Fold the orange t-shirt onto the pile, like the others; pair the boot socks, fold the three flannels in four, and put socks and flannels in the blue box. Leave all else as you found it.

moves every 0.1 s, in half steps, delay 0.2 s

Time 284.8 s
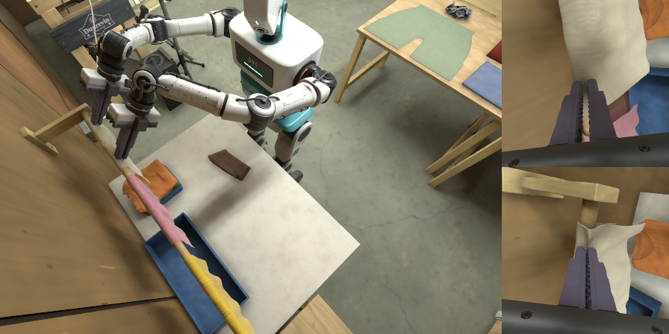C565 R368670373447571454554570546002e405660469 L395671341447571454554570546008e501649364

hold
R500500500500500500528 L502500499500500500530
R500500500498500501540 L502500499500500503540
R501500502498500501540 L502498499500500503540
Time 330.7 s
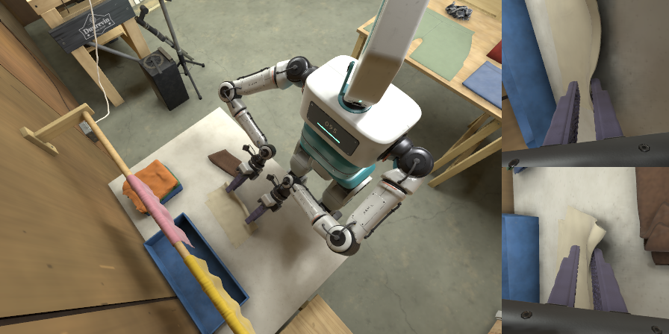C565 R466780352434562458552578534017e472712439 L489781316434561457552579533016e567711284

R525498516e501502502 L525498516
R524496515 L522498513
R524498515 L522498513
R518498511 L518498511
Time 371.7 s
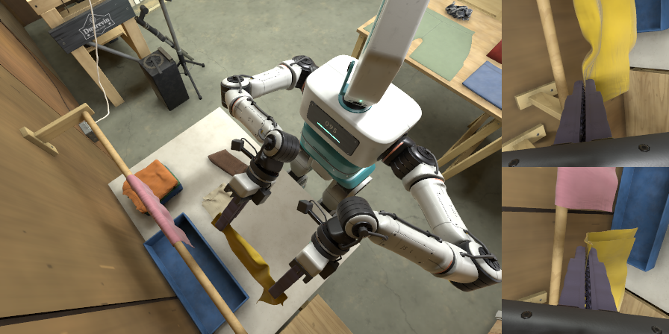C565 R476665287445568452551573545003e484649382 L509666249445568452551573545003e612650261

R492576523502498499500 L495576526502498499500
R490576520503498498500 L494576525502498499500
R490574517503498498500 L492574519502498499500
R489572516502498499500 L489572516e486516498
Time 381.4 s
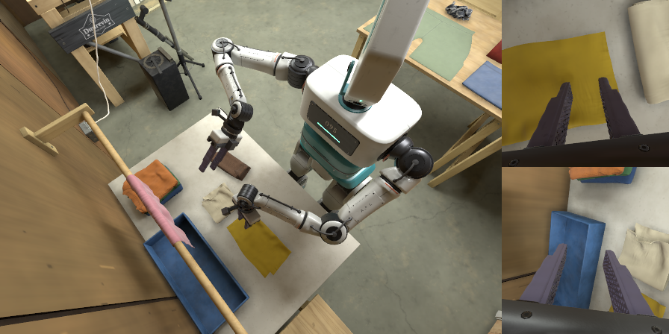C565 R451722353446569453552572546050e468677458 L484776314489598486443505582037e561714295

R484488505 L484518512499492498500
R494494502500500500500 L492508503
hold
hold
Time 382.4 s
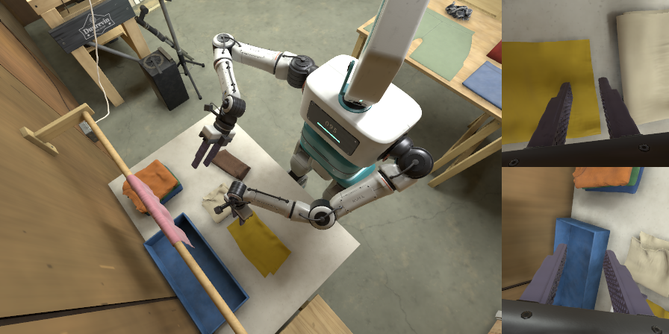C565 R445717355446570454553571546050e469674460 L478783319494599486435507575037e553713306

L503508498501500502504
L503506498
L500506497
hold
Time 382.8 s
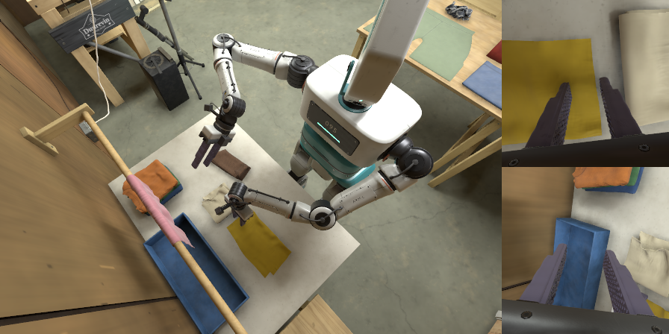C565 R445717355446570454553571546050e469674460 L478785318494599486434507575041e554714306

L500502500
hold
hold
hold
L502502499
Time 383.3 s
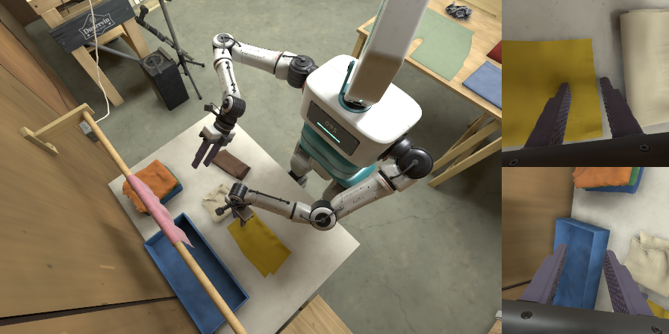C565 R445717355446570454553571546050e469674460 L478785318494599486434506575041e554714306

L502504499
L499506498
L499506498
L500506500
L500506500
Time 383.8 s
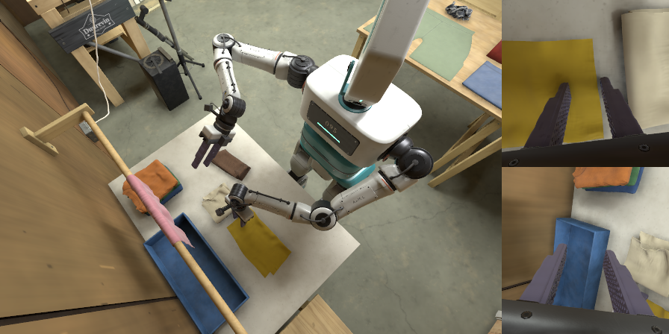C565 R445717355446570454553571546050e469674460 L478786318494599486434506575041e554714306

hold
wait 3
L502504499500500500496
L503504498
L504504495499500498490
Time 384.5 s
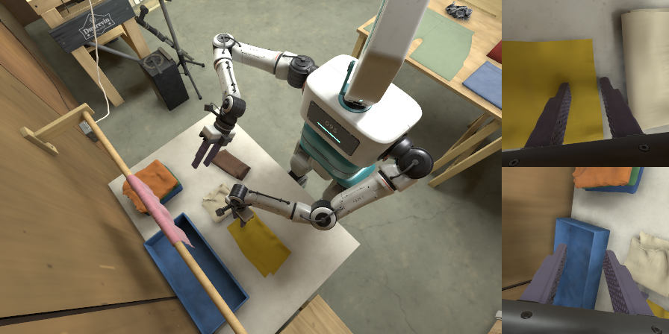C565 R445717355446570454553571546050e469674460 L478787318494599486434506575040e554715306

L505504494
L507504492497498500489
L507504492
L507504492499500498495
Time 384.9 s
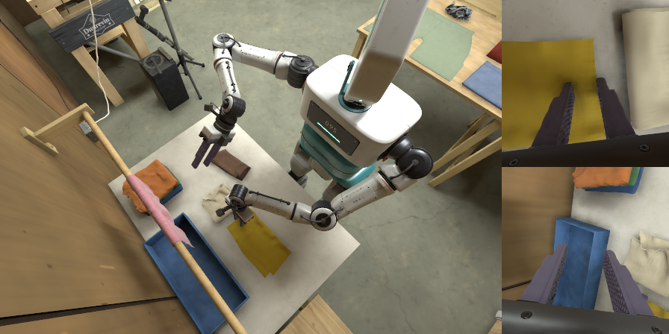C565 R445717355446570454553571546050e469674460 L478787318493599486434506575031e555715306

L506506491
L505506494499500498494
L507506492
L505506494500500500495
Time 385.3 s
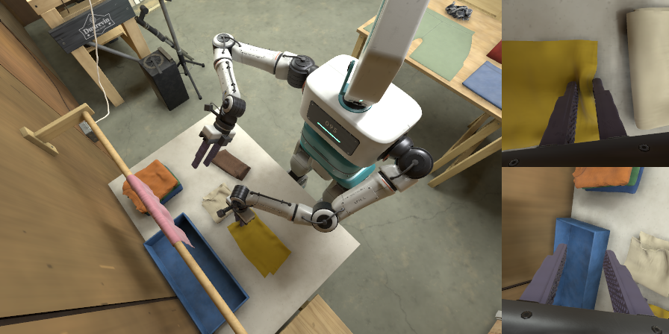C565 R445717355446570454553571546050e469674460 L479787316493599486434506575016e556715304

L505506494
L505506494500500500497
L507506492
L507506492499500498495
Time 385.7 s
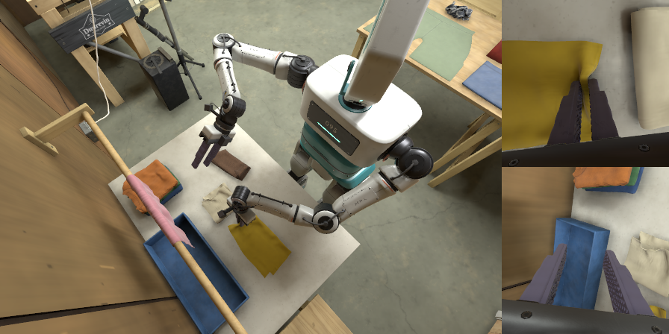C565 R445717355446570454553571546050e469674460 L480787316493599486434506575010e556716303

L505506494499500498495
L504506495
L504506495
hold
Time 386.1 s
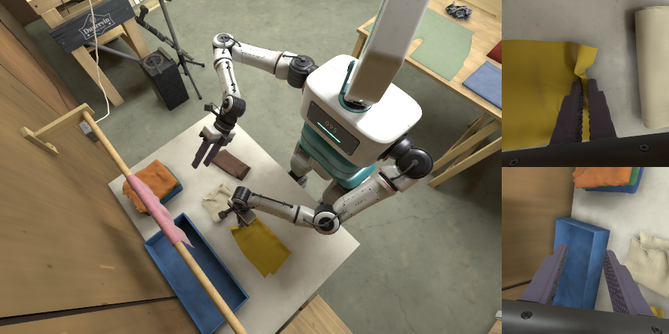C565 R445717355446570454553571546050e469674460 L481787315493599486434507575008e557716303

hold
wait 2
L502498496501500502500
L507492492504500502500
L510480487506500505500
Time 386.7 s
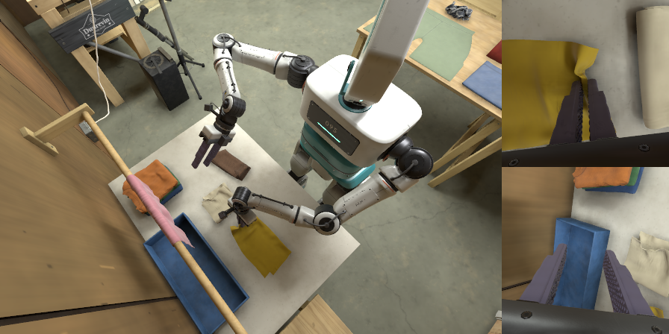C565 R445717355446570454553571546050e469674460 L481787315493599486434507575008e557716302

L514470482508502507500
L516466481509502508500
L516464481512502509500
L517466480512502509500
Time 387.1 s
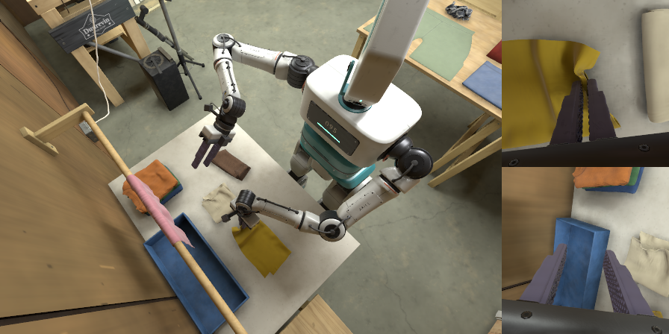C565 R445717355446570454553571546050e469674460 L483783312489599489435501576008e562717296

L519468478512502509500
L519468478512502509500
L519468478513502510500
L519470478513504510500
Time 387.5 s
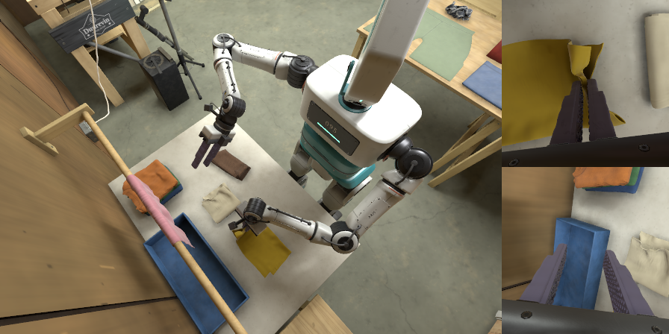C565 R445717355446570454553571546050e469674460 L487775307482598498436490576008e570718287

L520472477513504510500
L521472474513502510500
L521474474511502512500
L514484485508502507500
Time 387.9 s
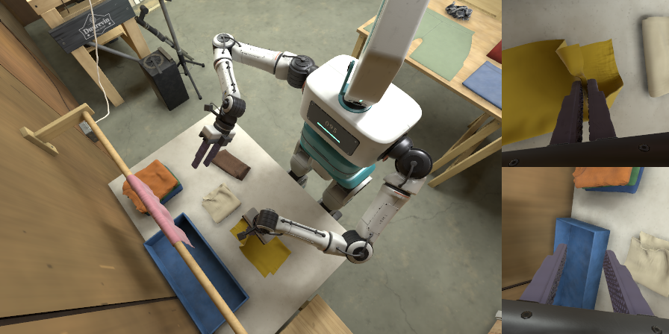C565 R445717355446570454553571546050e469674460 L491769303475597506439479576008e580719280

hold
hold
hold
hold
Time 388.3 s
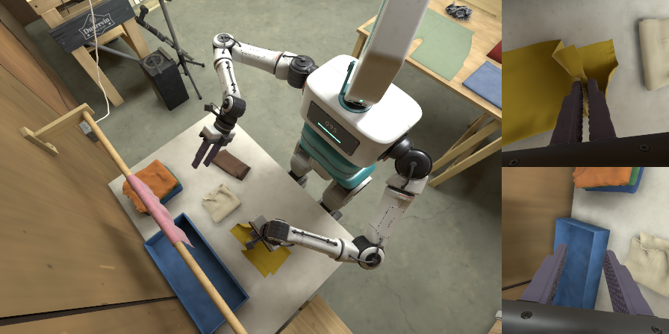C565 R445717355446570454553571546050e469674460 L494764299469594514442470575008e587719276

hold
hold
hold
hold
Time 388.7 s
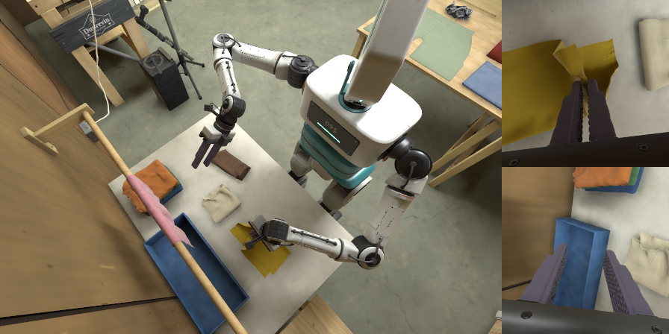C565 R445717355446570454553571546050e469674460 L494765299469594513441470575008e587719276

hold
hold
L496504505499500498500
L493508510496498498500
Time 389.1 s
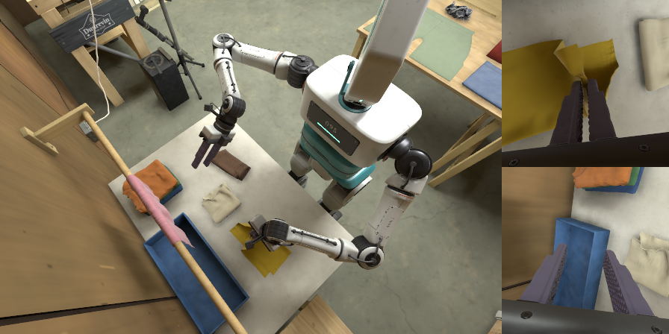C565 R445717355446570454553571546050e469674460 L494765299469594513441470575008e587719276

L485514516492498493500
L480520523488498491500
L479526526486498488500
L481528524487498490500
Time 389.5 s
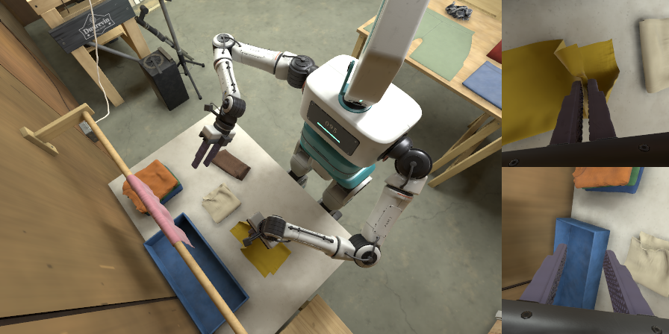C565 R445717355446570454553571546050e469674460 L493766301471595511440473575008e583719278

L480530523489498488500
L480532523489498488500
L479530526489498488500
L478530527490498487500
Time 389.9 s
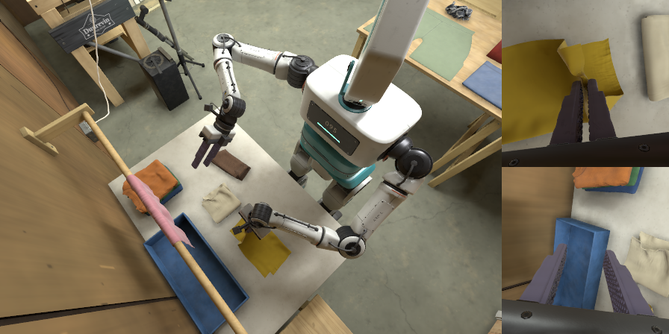C565 R445717355446570454553571546050e469674460 L488773307480598501437486577008e572718285

L478530527491498484500
L481530524492498486500
L488528517492498489500
L494526509494498492500
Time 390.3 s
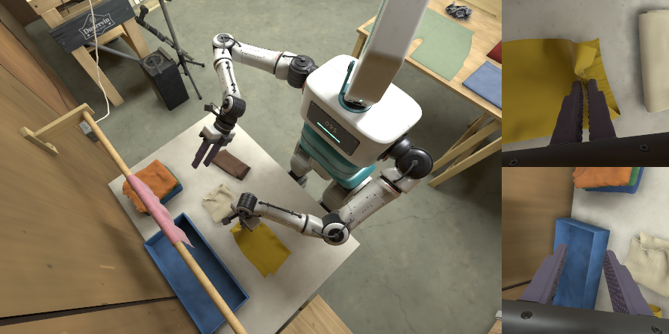C565 R445717355446570454553571546050e469674460 L483779312491599494435499576008e561716296

L497520502
L500514500500500500510
L498508504500500500508
L495502506500500500516
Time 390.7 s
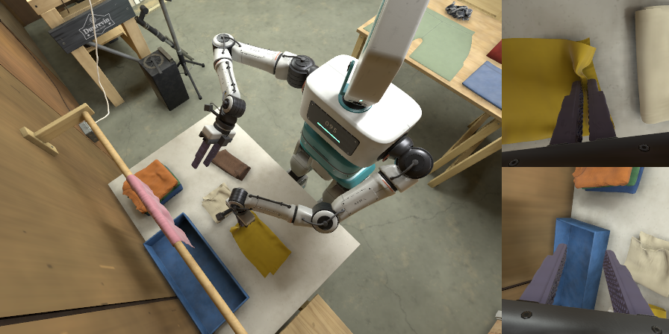C565 R445717355446570454553571546050e469674460 L481785315498599489434507575008e555714304

L493500508
L492500506500500500525
L493500508
L493498508500500500508
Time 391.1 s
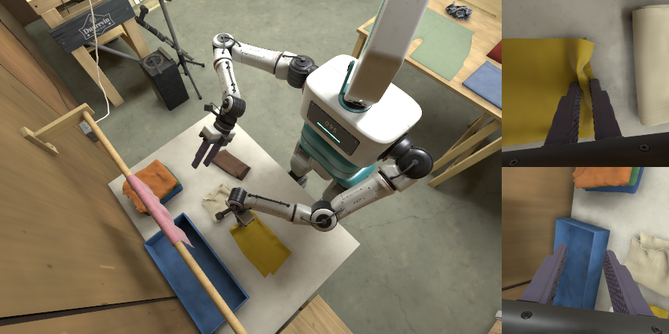C565 R445717355446570454553571546050e469674460 L481786316498599489434507575015e555714305

L495500506
L495500506
hold
hold
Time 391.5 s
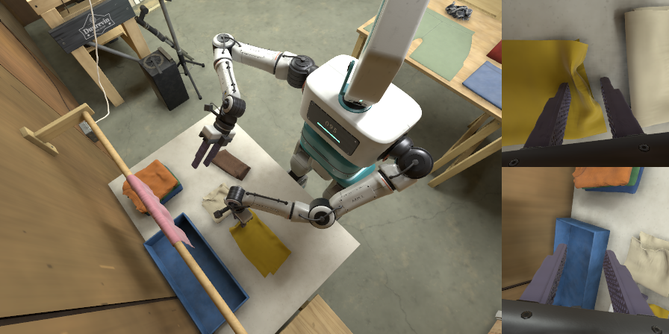C565 R445717355446570454553571546050e469674460 L479786317498599489434507575041e553713307

hold
L499494498
L498488494
L500490487
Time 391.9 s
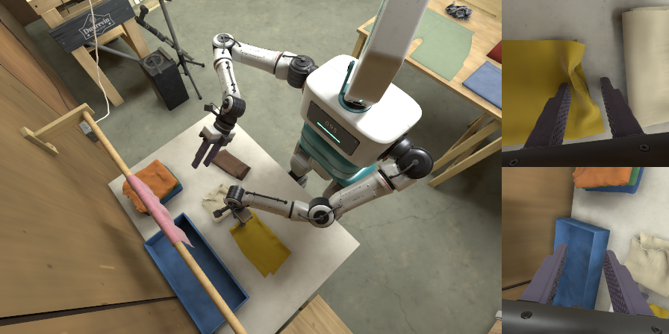C565 R445717355446570454553571546050e469674460 L479786318498599489434507575041e553713308

L502498483e504494485
L502506486
L500508490
L499506496
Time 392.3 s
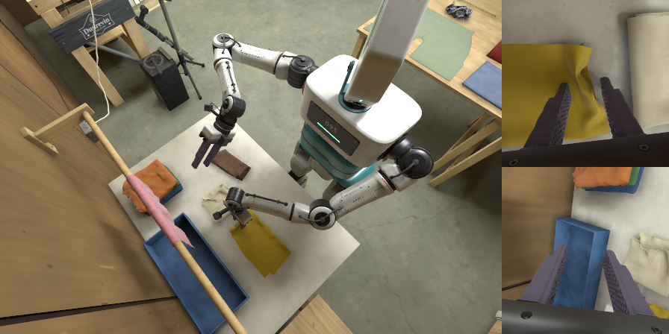C565 R445717355446570454553571546050e469675460 L479784316498599489434507575041e553712306

hold
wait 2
L500502500
L500506500
L500508500
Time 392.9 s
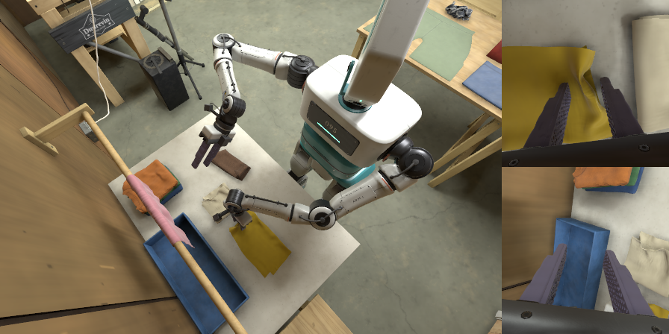C565 R445717355446570454553571546050e469675460 L479785314498599489434507575041e553712306

L500506500
L502506499
L502508499
L502508499
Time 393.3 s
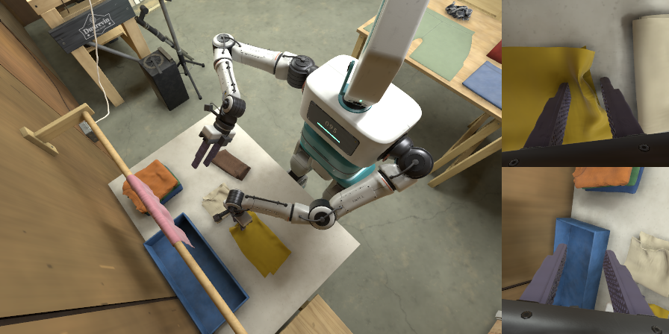C565 R445717355446570454553571546050e469675460 L478787314498599489434507575041e553712306

L502508499500500500500
hold
hold
L502508499499500498494
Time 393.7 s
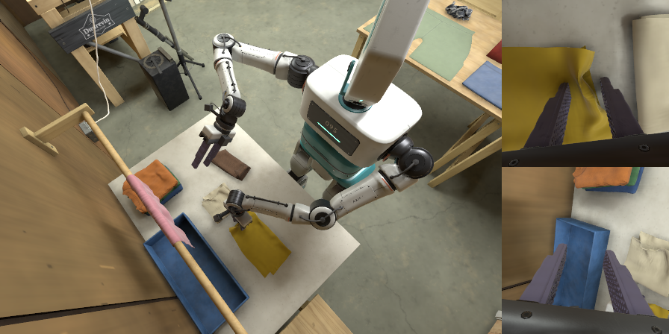C565 R445717355446570454553571546050e469674460 L478787314497599490435506575041e553713306

L502508496
L504508495499500498489
L505506494
L507506492499498498484
L508506491
L507506490499500498494
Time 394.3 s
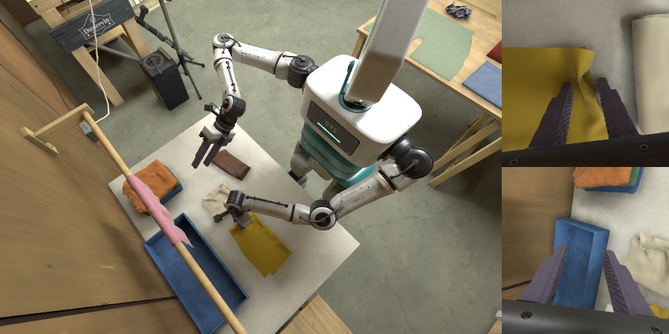C565 R445717355446570454553571546050e469675460 L478787314497599490435506576031e554713306

L509508488
L507506490497500500494
L509506488
L507508492499498498496
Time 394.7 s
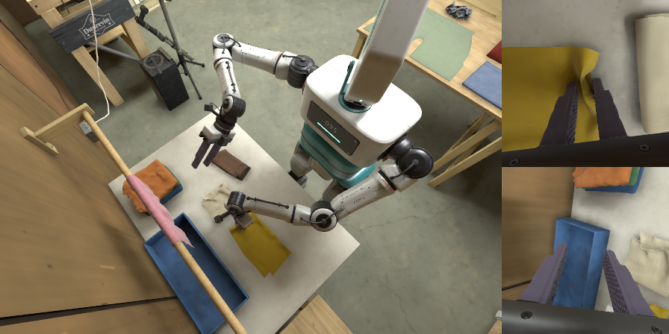C565 R445717355446570454553571546050e469675460 L479787314497599490435506576021e554713305

L507508492
L505506494500500500497
L507506492
hold
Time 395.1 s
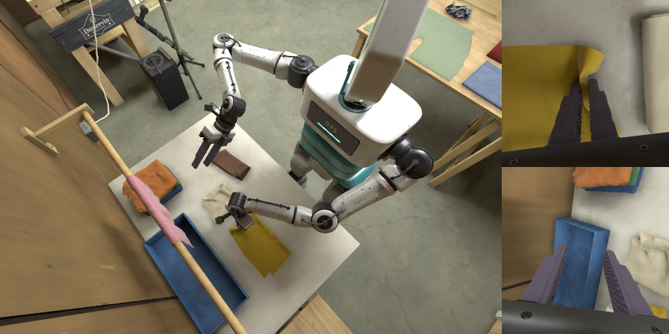C565 R445717355446570454553571546050e469675460 L480787312497599489434506575010e555714304

L505508494
L507508492
hold
hold
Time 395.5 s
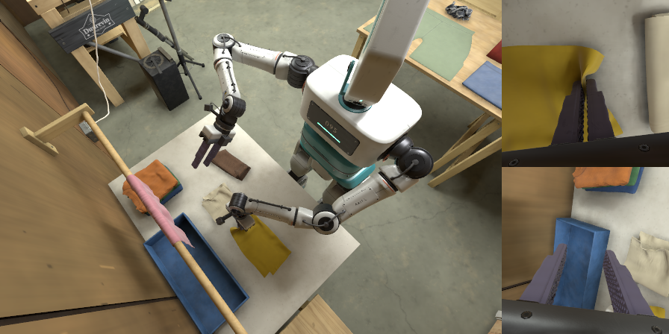C565 R445717355446570454553571546050e469675460 L481787311497599490435506575006e556714302

hold
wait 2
L502498496500500500500
L507494492503500500500
L510482487506500505495
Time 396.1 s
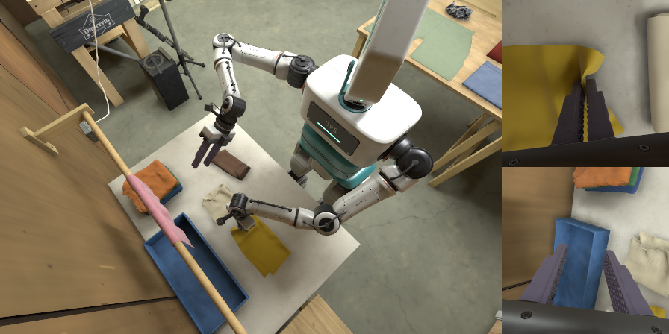C565 R445717355446570454553571546050e469675460 L481787311497599490435506575006e556714302

L515470484509502508500
L517464482510502510500
L517466482511502512500
L517466480511502512500
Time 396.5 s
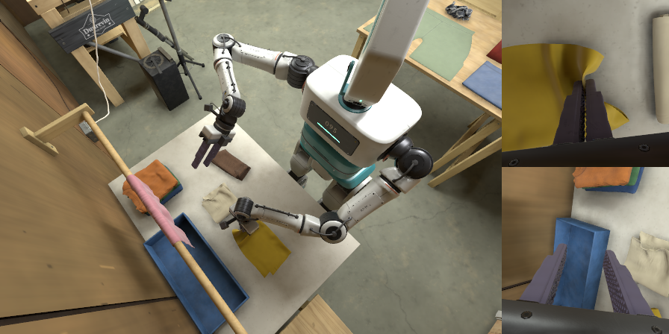C565 R445717355446570454553571546050e469675460 L484782308492600494435499576004e561716296

L516468481511502512500
L510482487
L505496496503500500500
L498500501
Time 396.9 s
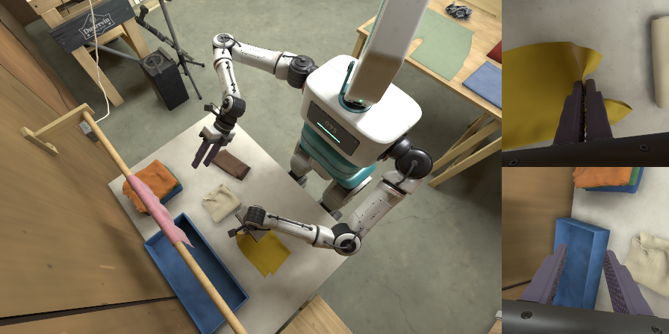C565 R445717355446570454553571546050e469675460 L487776304484599502437488576004e570717286

hold
hold
L507482490506502508500
L514462482512504513500
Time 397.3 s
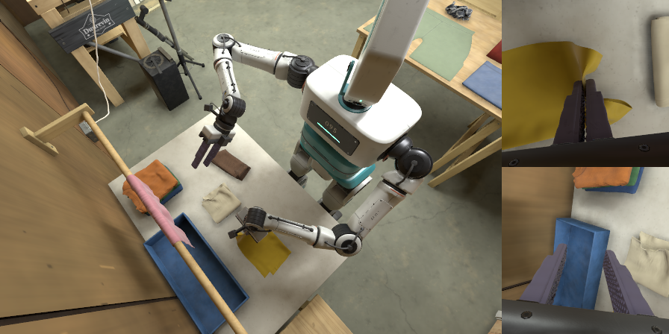C565 R445717355446570454553571546050e469675460 L487775304484599503437488576004e571717286

L519460476515504514500
L520466477515502514500
L520472477515502514500
L521474474514504515500
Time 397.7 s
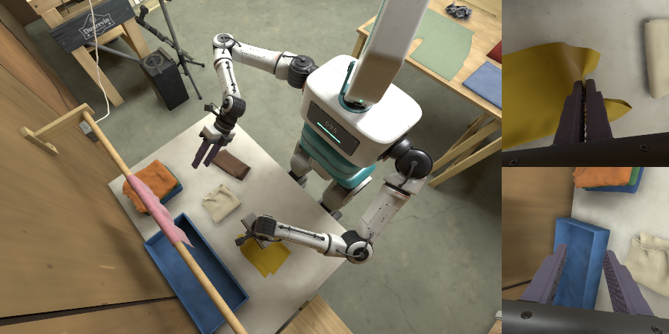C565 R445717355446570454553571546050e469675460 L491768300475596511440475576004e578718280

L521480474512504513500
L521484474515502514500
L522492476515502514500
L522500476515502514500
